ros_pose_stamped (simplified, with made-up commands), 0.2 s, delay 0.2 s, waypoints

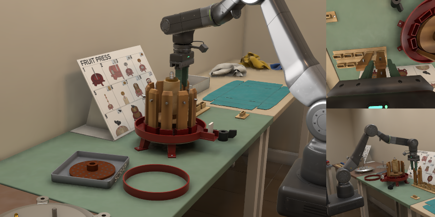R 626 -222 156, -1 0 -100, 1 100 0, 40. Base. Camera -51 1274 542, 43 -86 -28, -89 -45 2
pose: {position: {x: 0.6261, y: -0.2222, z: 0.1561}, orientation: {x: -0.007, y: -1.000, z: 0.000, w: 0.004}}
gripper: {position: 0.0397}
base: {forward: 0.0000, left: 0.0000, turn_left: 0.000}

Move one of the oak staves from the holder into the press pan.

pose: {position: {x: 0.6264, y: -0.2221, z: 0.1422}, orientation: {x: -0.007, y: -1.000, z: 0.000, w: 0.003}}
base: {forward: 0.0000, left: 0.0003, turn_left: 0.000}
